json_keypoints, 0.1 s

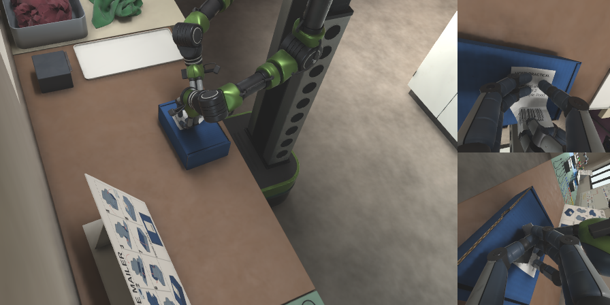R 377 176 122, 14 84 -53, 39 44 80, 0, tips 0 0 141, 12 4 146, -12 3 145. L 439 183 96, 9 -28 -96, 17 -94 29, 9, tips 0 16 146, 12 -11 145, -12 -10 144. Base. Camera 819 1026 1223, -34 -48 -81, -90 40 14
{"right": {"points": [360.2, 75.2, 185.2, 372.7, 171.2, 113.6, 380.6, 180.1, 129.7], "thumb": [0.0, 0.2, 141.3], "index": [11.5, 4.0, 146.0], "middle": [-11.5, 3.2, 145.0]}, "left": {"points": [428.7, 216.7, 210.5, 441.8, 169.3, 100.1, 436.9, 196.9, 91.5], "thumb": [0.0, 15.8, 145.7], "index": [11.5, -11.2, 144.7], "middle": [-11.5, -10.2, 144.1]}, "base": [0.0, 0.0, 0.000]}

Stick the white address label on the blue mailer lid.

{"right": {"points": [360.8, 75.7, 185.1, 373.0, 171.7, 113.6, 380.9, 180.6, 129.7], "thumb": [0.0, 17.1, 130.3], "index": [11.5, -13.9, 136.1], "middle": [-11.5, -9.7, 138.1]}, "left": {"points": [428.1, 215.5, 199.3, 441.2, 165.4, 89.6, 435.4, 198.0, 79.5], "thumb": [0.0, 16.0, 145.8], "index": [11.5, -15.0, 146.9], "middle": [-11.5, -16.2, 147.6]}, "base": [0.0, -0.1, 0.000]}
